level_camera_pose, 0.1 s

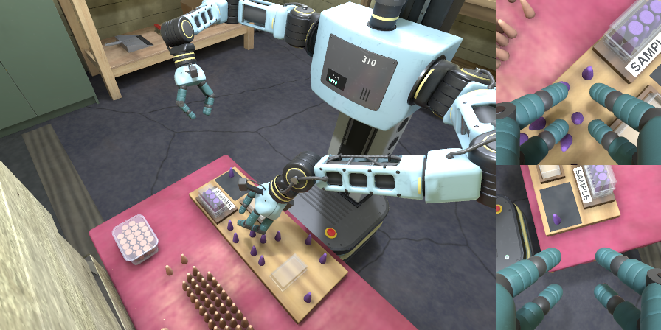R -143 506 679, 21 87 -46, -91 0 -41, 28, tips 19 -22 131, 19 22 131, -19 22 131, -19 -23 131. L 4 612 381, -49 87 5, 9 0 100, 17, tips 19 17 131, 19 -17 131, -19 -17 131, -19 17 131. Base. Camera 710, 0 73 68, 100 0 0
R464627420521587454409500459028t500500500i500500500m500500500r500500500 L501653345451587505509500600017t500500500i500500500m500500500r500500500 B500500500

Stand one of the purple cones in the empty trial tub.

L501658345451587505509500600018
